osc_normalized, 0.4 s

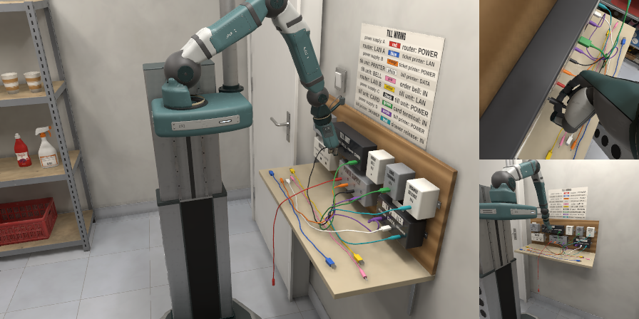R 10 537 1070, -59 34 -73, 77 -3 -64, 0, tips 17 36 106, 19 56 108, 7 45 63. Base. Camera 1279 -109 1664, -89 20 -41, 23 97 -3

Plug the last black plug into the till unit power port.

[0.002, 0.041, 0.000, 0.000, 0.000, 0.000, 1.00, 0.000, 0.000, 0.000, 0.000, 0.000, 0.000, 0.000, 0.000, 0.000, 0.000, 0.000, 0.000]
